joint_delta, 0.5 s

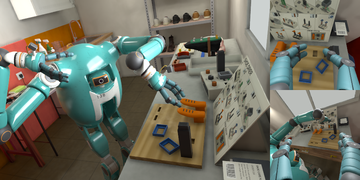R joints 37 67 48 137 -63 85 -53, 295 -225 445, 54 76 -37, 68 -65 -34, 126, tips 0 -75 146, 12 74 147, -12 74 147. L joints 104 26 -70 77 -127 99 3, 618 26 231, 58 29 -76, 43 -90 -2, 42, tips 0 30 145, 12 -29 147, -12 -29 147. Torso joints 469. Base. Camera 1030 -527 644, -69 57 -44, 70 69 -20

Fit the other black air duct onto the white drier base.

R500500499500500499500500 L514338468279474410465501t500499500i500500500m500501500 B500500500
